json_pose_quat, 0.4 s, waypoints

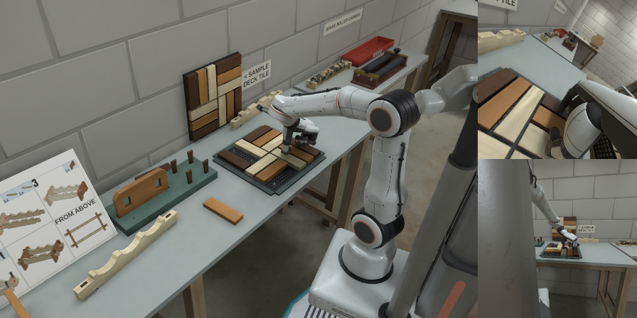R 442 -311 880, 5 -2 -100, -27 -96 0, 21, tips 24 36 155, 24 95 157, 9 62 101, -14 58 91, -31 56 82. Base. Camera 37 882 1787, 38 -70 -61, -88 -48 -1
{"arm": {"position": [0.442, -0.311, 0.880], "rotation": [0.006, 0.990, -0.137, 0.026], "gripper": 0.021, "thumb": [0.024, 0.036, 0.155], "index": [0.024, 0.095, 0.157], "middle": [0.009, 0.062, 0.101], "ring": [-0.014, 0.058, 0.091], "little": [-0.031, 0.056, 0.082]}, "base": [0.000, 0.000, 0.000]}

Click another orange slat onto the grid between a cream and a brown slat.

{"arm": {"position": [0.434, -0.308, 0.879], "rotation": [0.002, 0.991, -0.133, 0.010], "gripper": 0.013, "thumb": [0.024, 0.041, 0.154], "index": [0.024, 0.089, 0.157], "middle": [0.008, 0.062, 0.105], "ring": [-0.014, 0.057, 0.094], "little": [-0.030, 0.056, 0.085]}}
